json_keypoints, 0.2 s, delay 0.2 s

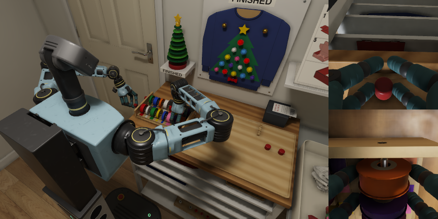R 462 -167 47, 0 0 -100, -100 -3 0, 53, tips 19 -34 131, 19 35 131, -19 35 131, -19 -35 131. L 452 144 43, 2 -42 -91, 100 3 0, 3, tips 19 12 129, 19 -7 128, -19 -17 131, -19 18 131. Base. Camera -219 -510 802, 63 40 -66, 51 -86 -4
{"right": {"points": [461.8, -167.5, 167.0, 498.5, -166.3, 47.0, 425.6, -168.6, 46.9], "thumb": [18.5, -33.8, 130.9], "index": [18.6, 35.4, 131.1], "middle": [-18.6, 34.6, 130.8], "ring": [-18.6, -34.5, 130.7]}, "left": {"points": [449.8, 194.6, 151.8, 463.1, 144.6, 42.9, 440.1, 143.8, 42.9], "thumb": [18.7, 11.8, 129.0], "index": [18.6, -7.3, 127.6], "middle": [-18.6, -16.6, 130.8], "ring": [-18.6, 18.1, 130.7]}, "base": [0.0, 0.0, 0.000]}

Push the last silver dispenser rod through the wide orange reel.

{"right": {"points": [462.0, -167.4, 166.2, 491.4, -166.6, 46.2, 432.9, -168.3, 46.1], "thumb": [18.5, -25.5, 130.0], "index": [18.6, 22.1, 129.4], "middle": [-18.6, 20.8, 128.9], "ring": [-18.6, -20.8, 128.9]}, "left": {"points": [449.9, 185.6, 152.2, 463.2, 135.3, 43.5, 440.2, 134.6, 43.4], "thumb": [18.8, 11.6, 128.9], "index": [18.6, -7.0, 127.3], "middle": [-18.6, -7.7, 127.5], "ring": [-18.6, 8.8, 127.5]}, "base": [-0.1, -0.2, 0.000]}
